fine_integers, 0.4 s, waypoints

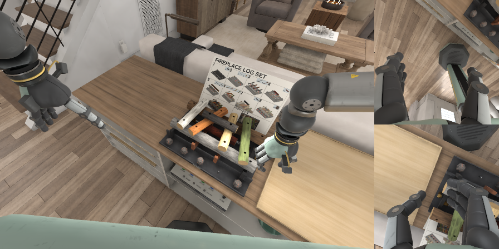R 390 -275 190, -8 -13 -99, 5 99 -13, 44, tips 0 -32 145, 23 29 146, 0 30 146, -23 29 147. L 376 344 382, 0 0 -100, 0 -100 0, 126, tips 0 76 145, 23 -74 147, 0 -74 147, -23 -74 147. Base. Camera 129 7 733, 60 5 -80, 8 -100 0
39048,-27478,18990,-770,-30551,1964,4354,0,-3170,14470,2303,2940,14645,0,2954,14633,-2303,2921,14661,37613,34359,38176,31397,1,-30,12610,0,7574,14486,2303,-7404,14655,0,-7404,14655,-2303,-7404,14655,0,0,0

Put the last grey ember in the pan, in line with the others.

36427,-37440,16919,-495,-30491,2181,4352,0,-3170,14460,2303,2954,14623,0,3005,14589,-2303,2909,14675,37590,34292,38198,31413,1,-33,12610,0,7574,14486,2303,-7404,14655,0,-7404,14655,-2303,-7404,14655,2,-8,2
